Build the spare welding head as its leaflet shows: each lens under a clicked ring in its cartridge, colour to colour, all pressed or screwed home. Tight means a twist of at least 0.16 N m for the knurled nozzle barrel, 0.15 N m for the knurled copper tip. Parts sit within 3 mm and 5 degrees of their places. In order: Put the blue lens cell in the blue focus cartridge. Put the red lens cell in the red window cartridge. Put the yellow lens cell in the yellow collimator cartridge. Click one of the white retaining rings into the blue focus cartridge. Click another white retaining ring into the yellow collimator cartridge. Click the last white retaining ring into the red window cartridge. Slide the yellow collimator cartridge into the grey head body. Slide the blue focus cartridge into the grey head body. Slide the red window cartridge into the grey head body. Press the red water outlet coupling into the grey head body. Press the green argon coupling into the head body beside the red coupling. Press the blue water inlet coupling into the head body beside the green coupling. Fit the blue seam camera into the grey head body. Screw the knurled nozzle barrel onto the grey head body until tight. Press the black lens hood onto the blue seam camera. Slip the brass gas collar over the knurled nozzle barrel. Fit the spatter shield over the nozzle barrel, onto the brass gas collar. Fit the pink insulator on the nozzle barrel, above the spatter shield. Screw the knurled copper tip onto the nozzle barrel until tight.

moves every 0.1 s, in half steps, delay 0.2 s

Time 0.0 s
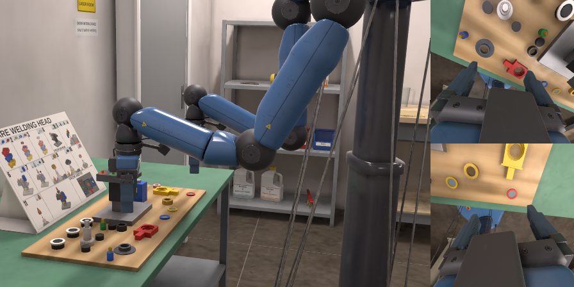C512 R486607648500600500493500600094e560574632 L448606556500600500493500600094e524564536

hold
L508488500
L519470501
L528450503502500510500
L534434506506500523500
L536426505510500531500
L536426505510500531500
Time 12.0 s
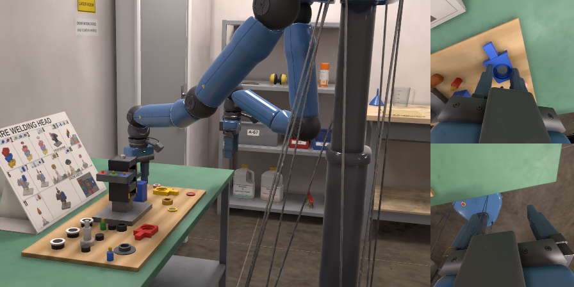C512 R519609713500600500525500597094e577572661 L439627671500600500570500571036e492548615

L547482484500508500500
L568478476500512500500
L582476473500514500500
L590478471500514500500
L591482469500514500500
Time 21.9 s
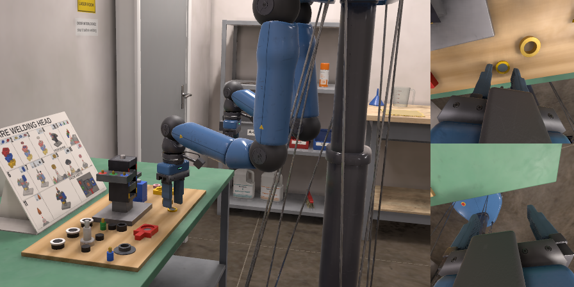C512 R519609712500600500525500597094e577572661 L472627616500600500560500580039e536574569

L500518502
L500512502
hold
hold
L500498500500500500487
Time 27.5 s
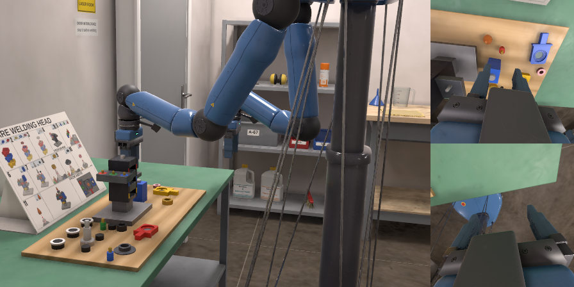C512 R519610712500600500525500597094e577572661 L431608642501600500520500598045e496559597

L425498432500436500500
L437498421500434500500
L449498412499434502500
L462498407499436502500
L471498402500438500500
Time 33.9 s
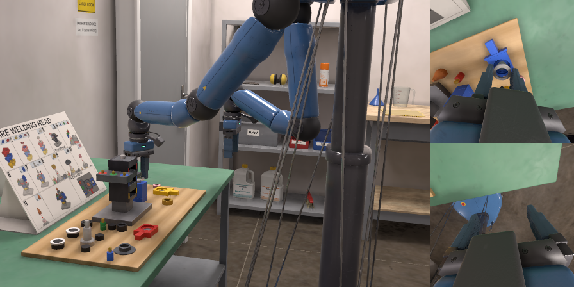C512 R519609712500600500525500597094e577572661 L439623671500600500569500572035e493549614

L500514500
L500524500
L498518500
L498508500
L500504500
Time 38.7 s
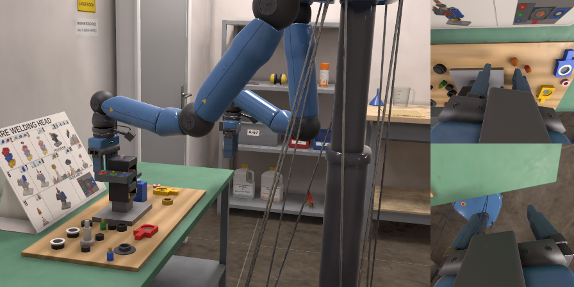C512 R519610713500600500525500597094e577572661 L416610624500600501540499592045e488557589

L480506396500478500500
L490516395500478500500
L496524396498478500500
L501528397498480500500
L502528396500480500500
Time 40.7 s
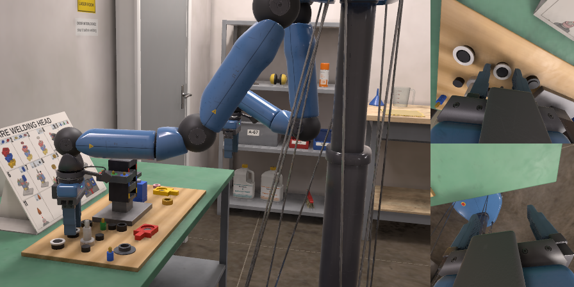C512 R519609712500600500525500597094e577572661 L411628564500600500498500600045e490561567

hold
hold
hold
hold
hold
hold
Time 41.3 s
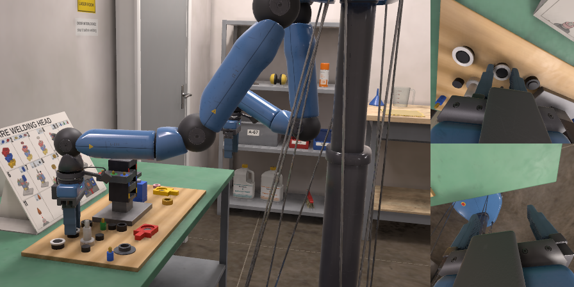C512 R519610712500600500525500597094e577572661 L410628564500600500498500600034e490561567

hold
L502492500
L501482504
L494472524500506500500
L488466549500514500500
L483456570500518500500
L480448584502520500500
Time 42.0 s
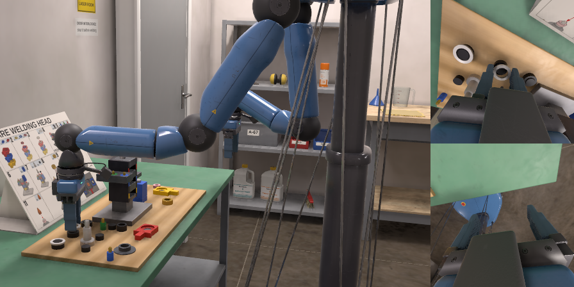C512 R519609712500600500525500597094e577572661 L410623568500600500502500600034e489561569

L482448591502522500500
L487454596500522500500
L498464598500522500500
L507472599502524500500
L514482602502524500500
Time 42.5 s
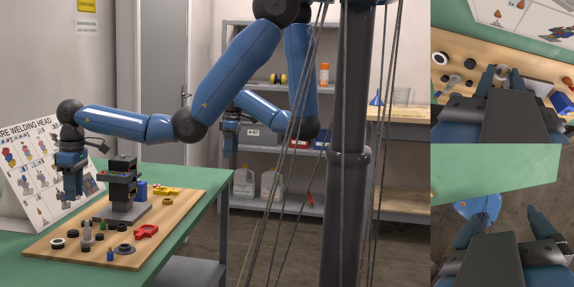C512 R519610712500600500525500597094e577572661 L406610592500600499522501598034e484557579

L520492602500522500500
L528498602500522500500
L536500600500522500500
L546504593502522500500
L559506586502524500500
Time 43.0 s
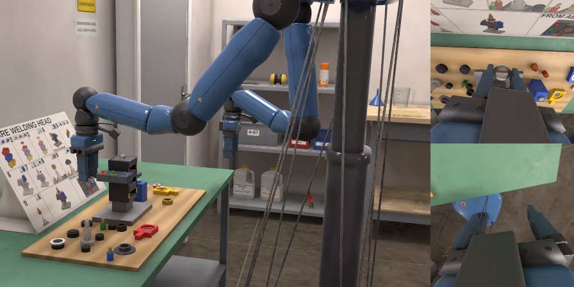C512 R519610712500600500525500597094e577572661 L411607620500600499543500590034e485555591

L573508574500524500500
L582510564500522500500
L587512558502522500500
L588514554502522500500
L590514553500522500500
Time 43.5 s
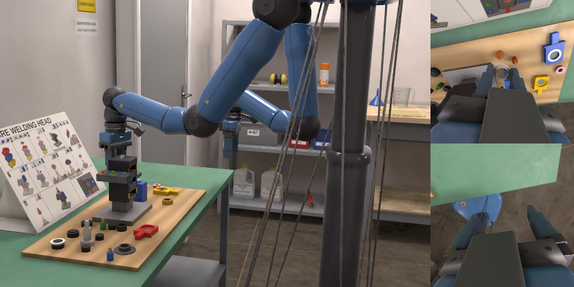C512 R519610713500600500525500597094e577572661 L431609642500600500561500579034e498560596

L590516553500522498500
L587524550500520498500
L577532544500518500500
L551542528502512500500
L524546513501506498500
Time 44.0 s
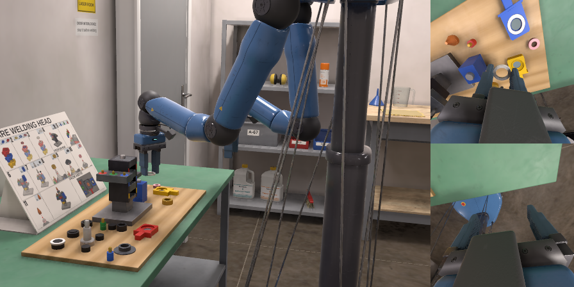C512 R519610713500600500525500597094e577572661 L455615656500600499576501565034e510565598

L507530502
L500510500
hold
hold
hold
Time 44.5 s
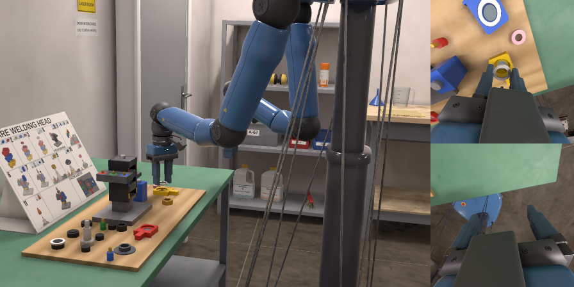C512 R519610712500600500525500597094e577572661 L460623659500600500579500562034e511565598

hold
L500498500
hold
hold
L499514502
L499526502
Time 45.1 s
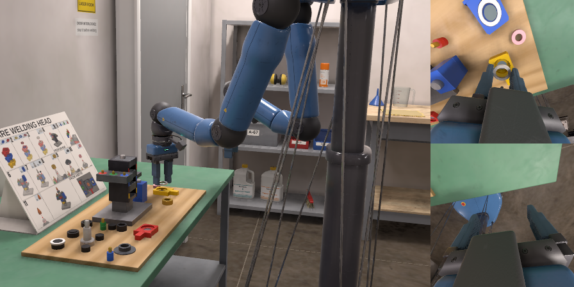C512 R519610712500600500525500597094e577572661 L460622659500600500579500562034e511565598

L499520502500500502500
L500510500
hold
L500504500500500500510
L500502500500500500508
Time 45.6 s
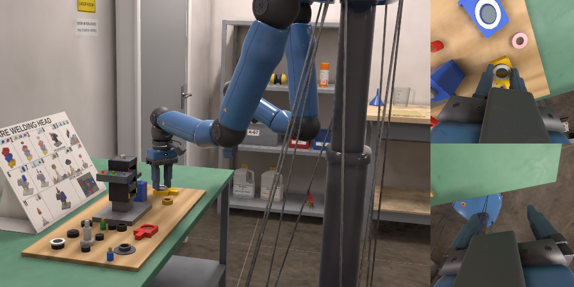C512 R519610713500600500525500597094e577572661 L460627659500600500579500562034e511565598

hold
hold
hold
hold
L500494500
L500490500500500500460
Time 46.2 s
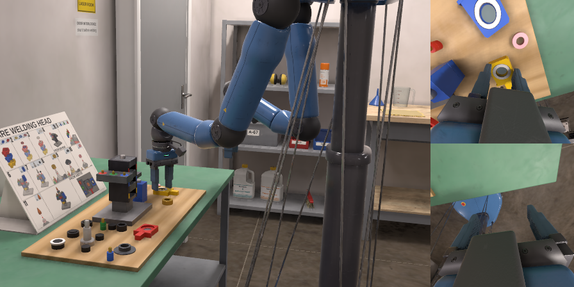C512 R519610712500600500525500597094e577572661 L460627659500600500579500562042e511565598

L500492500500500500460
L500498500500500500472
hold
hold
L500498500
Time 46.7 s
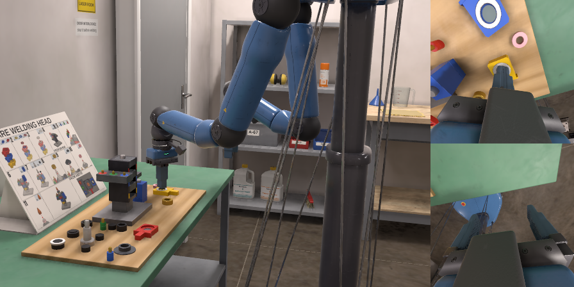C512 R519610712500600500525500597094e577572661 L460626659500600500579500562000e511565598

L500500500
L502508500
L502516500
L501522498
L501524498
L501514498
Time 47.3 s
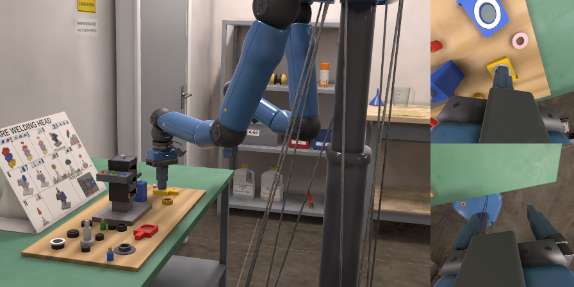C512 R519609712500600500525500597094e577572661 L460627659500600500579500562000e511565598

L501504498
L501500498
hold
hold
hold
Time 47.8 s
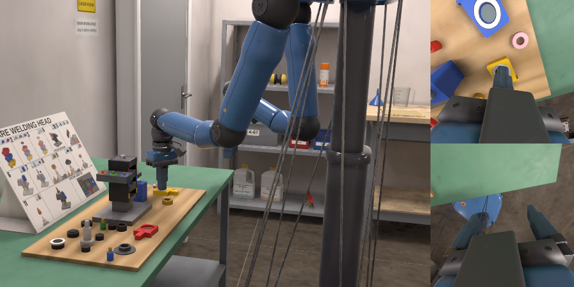C512 R519610713500600500525500597094e577572661 L460627659500600500579500562000e512565598

hold
hold
L499502502
hold
L498502500
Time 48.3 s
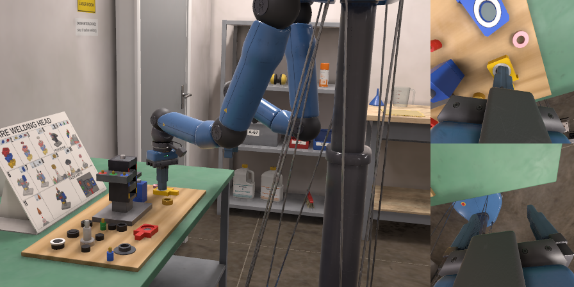C512 R519609712500600500525500597094e577572661 L460627659500600500579500562000e512565598

L498502500
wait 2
L498496500
L498486500
L496464499
L491442496500498500540
L473428484500494500540
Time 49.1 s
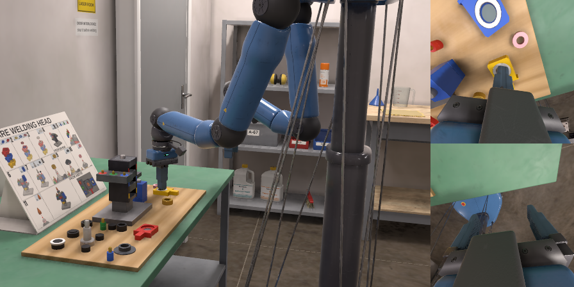C512 R519610713500600500525500597094e577572661 L460625659500600500579500562000e511565598

L452426473500488500540
L431446464500482500540
L414470456500478500500
L409488451500478498500
L409496449500478500500
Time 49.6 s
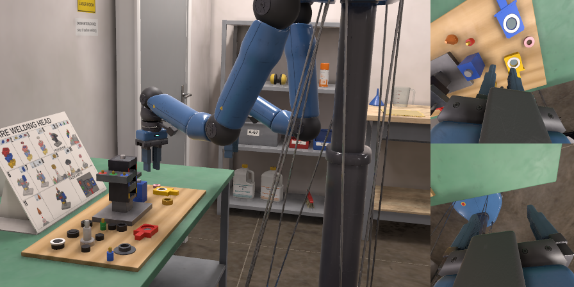C512 R519609712500600500525500597094e577572661 L447608652500600501572500570041e503562598

L415498441498476500500
L425500430498476500500
L438502419500476502500
L450504409500474502500
L467506403500476500500
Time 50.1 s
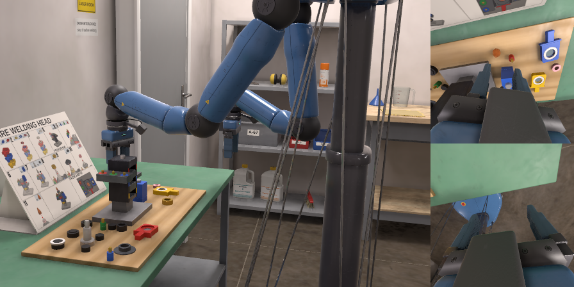C512 R519610713500600500525500597094e577572661 L424608636500600500554500584045e491558594

L479508400500478500500
L483508399498478500500
L484508397498476500500
L486508396498476500500
L486510398500478500500
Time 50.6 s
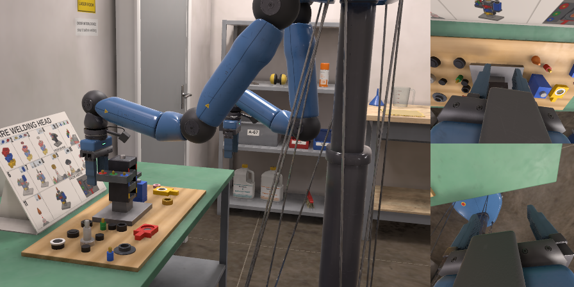C512 R519609712500600500525500597094e577572661 L415610608500600500534500594045e491560582

L484510397500478500500
L484508397498478500500
L484508397498478500500
L485508399500476500500
L486508398500476500500
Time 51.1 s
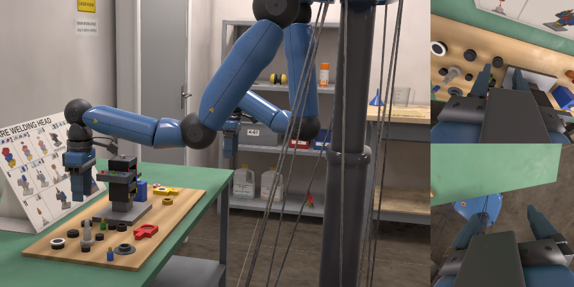C512 R519609712500600500525500597094e577572661 L411612580500600500512500599045e490561571

L486510398498478500500
L486520403498478500500
L486530411498480500500
L492540442500488500500
L497542474
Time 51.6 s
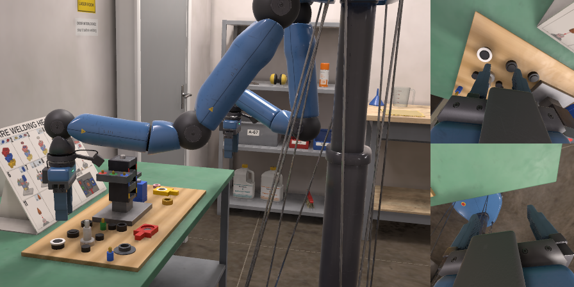C512 R519609712500600500525500597094e577572661 L407617552500600500490500600045e485558561

L500528494499498502500
L500508500
hold
hold
L502510500
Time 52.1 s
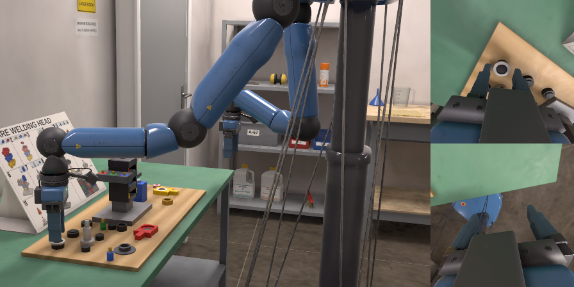C512 R519610712500600500525500597094e577572661 L406624546500600500486500599045e485557560

L502520500
L502518500
L500510500
L500504500
hold
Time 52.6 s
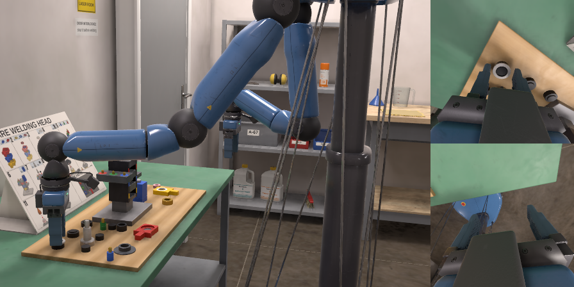C512 R519609712500600500525500597094e577572661 L406627546500600500486500599045e484557559

hold
L500500500500500500486
hold
hold
hold
hold
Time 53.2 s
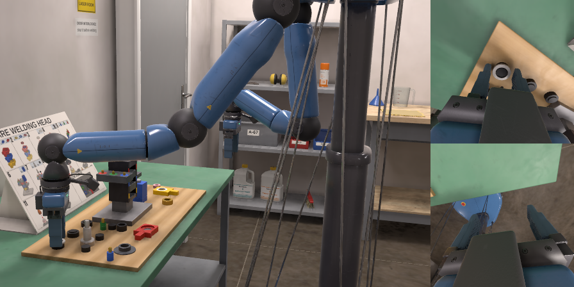C512 R519609712500600500525500597094e577572661 L406628546500600500486500599035e484557559

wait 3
L500492500
L502480500
L504460501
L512444505
L535436518500502498500
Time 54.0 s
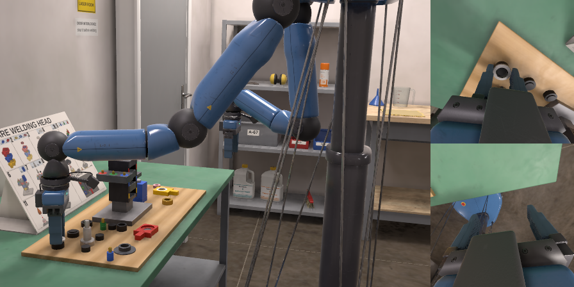C512 R519610712500600500525500597094e577572661 L406625546499600500486500599035e485558560

L560440532500506498500
L579462542501506498500
L590484545501506498500
L593504549500508500500
L593516549500508500500
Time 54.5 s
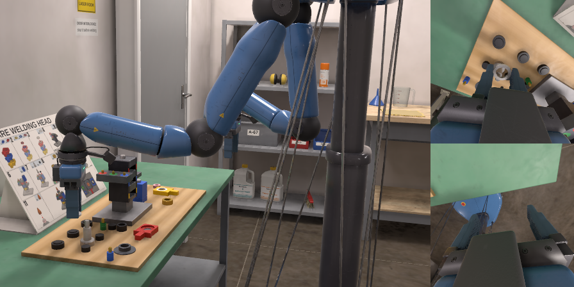C512 R519610712500600500525500597094e577572661 L420611553500600500490500599035e501567564

L592524547501506498500
L592528547501506498500
L590528547500506500500
L585528542500506500500
L564530531
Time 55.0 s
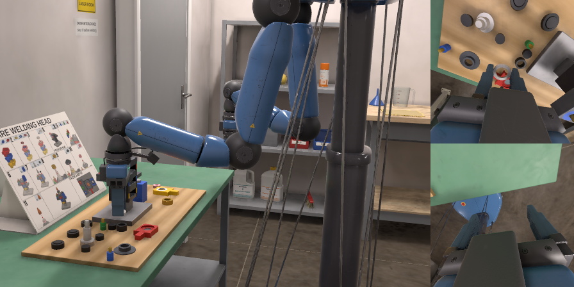C512 R519610712500600500525500597094e577572661 L446616566500600500496500600035e527573568

L538532519502504500500
L517520508
hold
L500502500
L500500500
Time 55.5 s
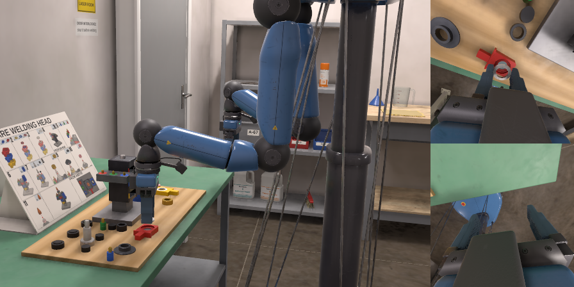C512 R519609712500600500525500597094e577572661 L458622572499600500500500600035e538574568

L500502500
L500512500
L500524500
L500520500
L500510500
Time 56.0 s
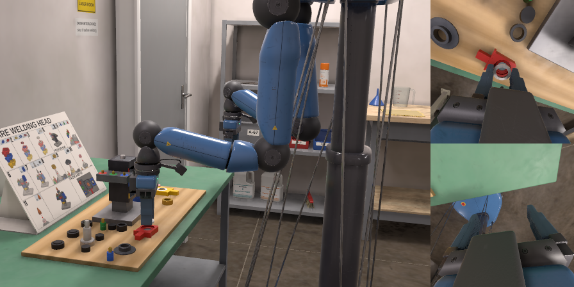C512 R519610712500600500525500597094e577572661 L458625572500600500500500600035e538574568

L500506500
L500504500500500500510
L500502500500500500507
hold
hold
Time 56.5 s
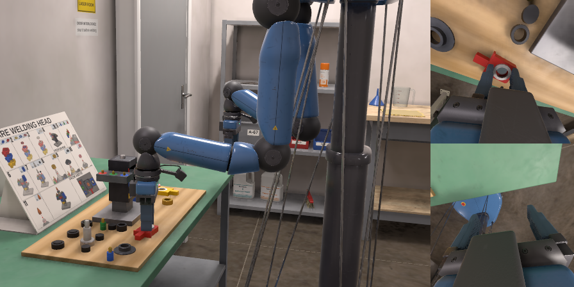C512 R519610712500600500525500597094e577572661 L458627572500600500500500600035e538574568

hold
hold
hold
L502494500
L502490500500500500460
L500492500500500500460
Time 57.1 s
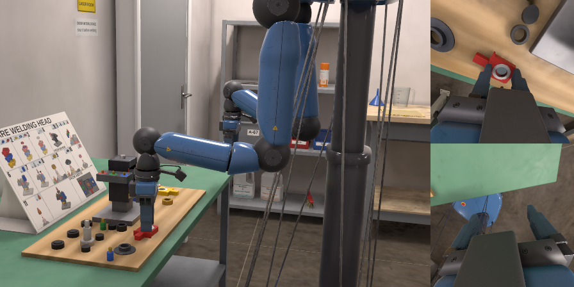C512 R519610712500600500525500597094e577572661 L458627572500600500500500600042e538574568

L500496500500500500460
L500500500500500500464
L500500500
hold
L500500500
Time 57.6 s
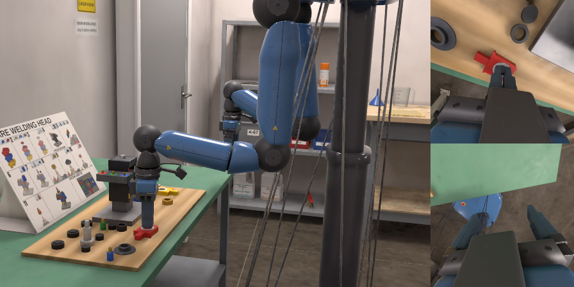C512 R519610712500600500525500597094e577572661 L458626572500600500500500600000e538574568

L500508500
L500516500
L500522500
L502526500
L500516498
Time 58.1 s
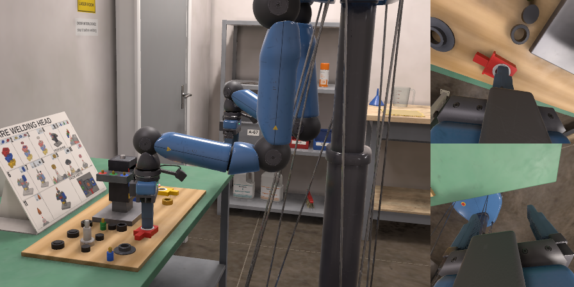C512 R519609713500600500525500597094e577572661 L458627572499600500500500600000e538574568

L500504498500500498500
L502502500
hold
hold
hold
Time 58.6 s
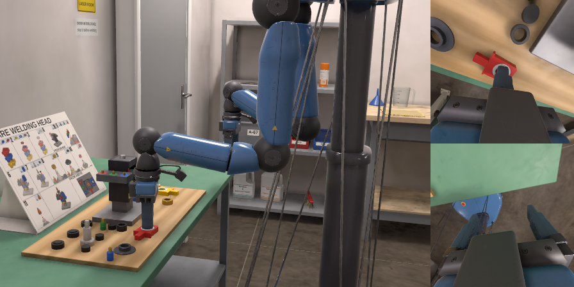C512 R519610712500600500525500597094e577572661 L458627572500600500500500600000e538574568

L500496498
L501490504500500500528
L503480528499502504500
L508472556500506508500
L512464580501510512500
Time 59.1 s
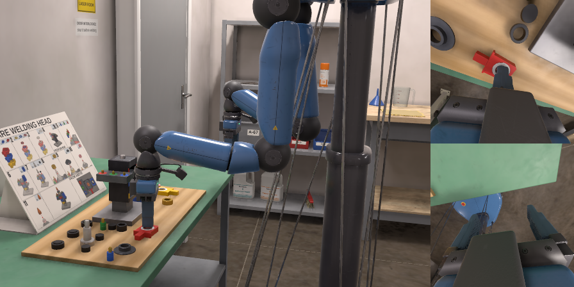C512 R519609712500600500525500597094e577572661 L458625575498600500500500600000e539574568

L514462596502512516500
L515470601502512516500
L515480606502512516500
L515490608502512516500
L515498610504514516500
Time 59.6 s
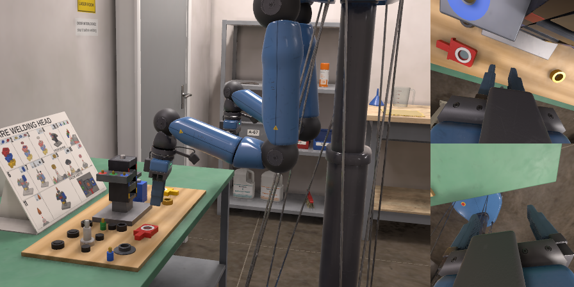C512 R519609713500600500525500597094e577572661 L463617600484599501511501599028e542574565

L515504610504514516500
L515508610504512516500
L516510612506512515500
L516510612506512515500
L515512610506512515500
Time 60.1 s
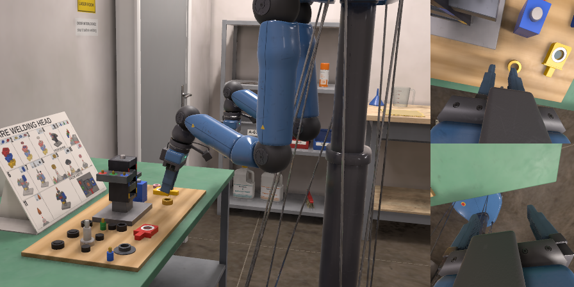C512 R519609712500600500525500597094e577572661 L467618630470595506522501597028e537574567

L515512606506512515500
L512518581505510511500
L507524552504506507500
L502516524
L501504506
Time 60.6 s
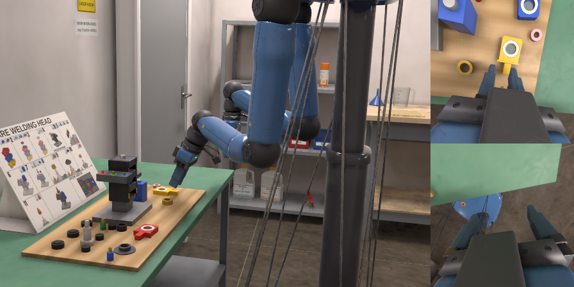C512 R519610713500600500525500597094e577572661 L471623654460591512531500595028e532573576

L500500500500502500500
hold
L500500500
L500504500
L498514500
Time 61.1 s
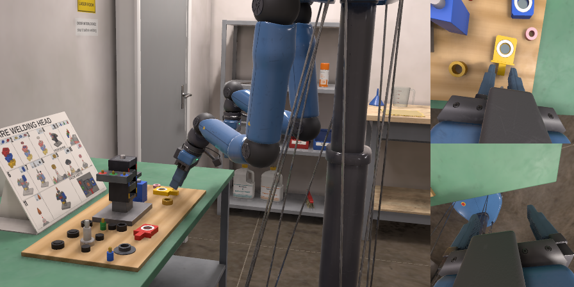C512 R519609712500600500525500597094e577572661 L471623655460591513532500595028e532573577

L498524500
L498522500
L500516500
L500508500
L500506500
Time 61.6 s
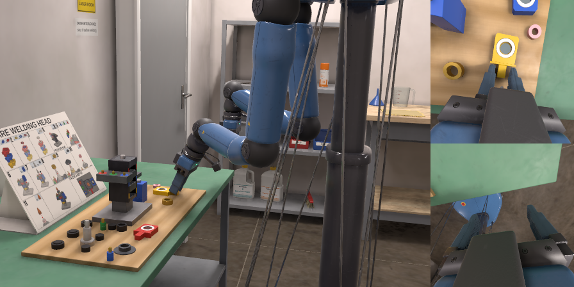C512 R519609712500600500525500597094e577572661 L471628655460591513532500595028e532573577

hold
hold
L500498500500502500472
hold
L501500498
hold
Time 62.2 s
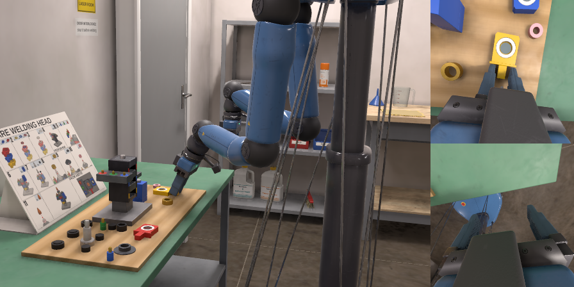C512 R519610712500600500525500597094e577572661 L471629656460591513532500595028e532573577

L500500500
hold
hold
hold
L500492500
L501484496
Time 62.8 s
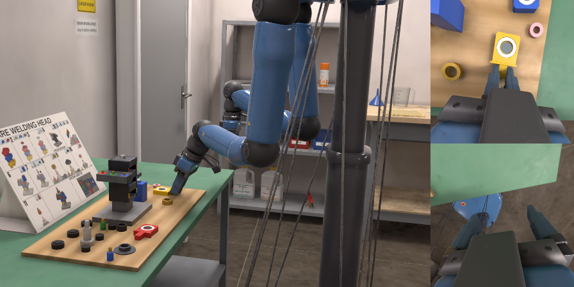C512 R519609712500600500525500597094e577572661 L471629655460591513532500595015e532573577

L502476477500498500500
L506470451
L511464429500496500500
L511460415
L511460406500496502500
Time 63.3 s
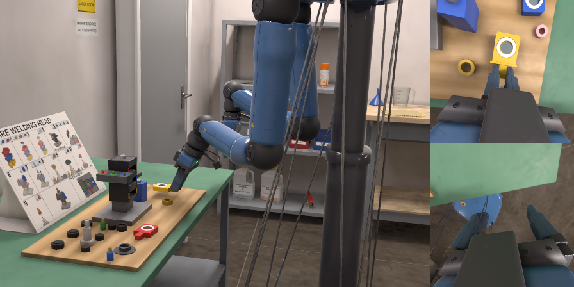C512 R519610713500600500525500597094e577572661 L472622646460591513531500595015e536574569

L513468404500496502500
L512476402500496500500
L512482402498496500500
L512490400498496500500
L506496402500496500500
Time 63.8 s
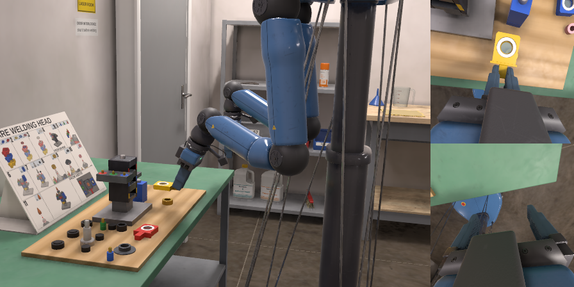C512 R519610712500600500525500597094e577572661 L475614619460591512528500596015e551571552

L478498415500496500500
L448500435
L439500464499498502500
L446500489
L467500500
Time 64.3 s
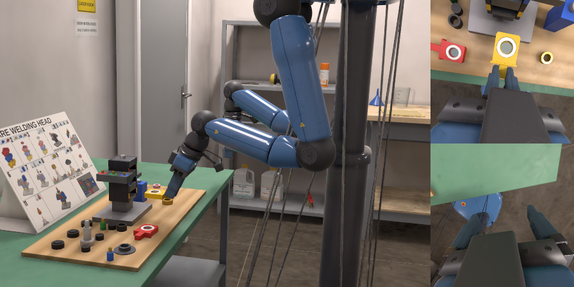C512 R519609712500600500525500597094e577572661 L468614599459591511525499597015e562569555

L490498501
hold
hold
hold
hold
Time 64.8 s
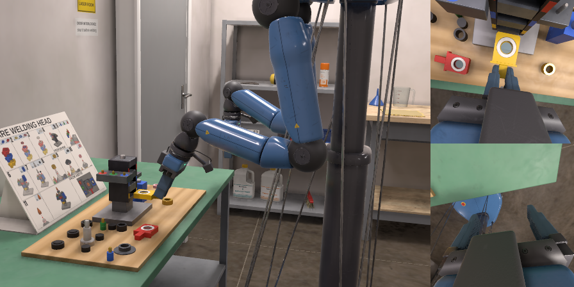C512 R519609712500600500525500597094e577572661 L464614599459591511525500597015e559570557

L492500502
L486500503
L486500503
L486498503
L486498503
